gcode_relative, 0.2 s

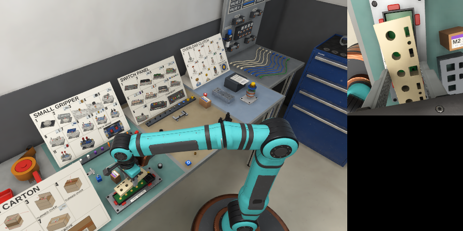R 411 422 89, 0 -1 -100, 98 18 0, 47. Base. Camera -147 615 975, 59 -45 -67, -61 -80 0

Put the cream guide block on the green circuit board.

G91 G1 X-1.1 Y5.3 Z-17.5 A0.2 B0.1 C-3.4 S37.1
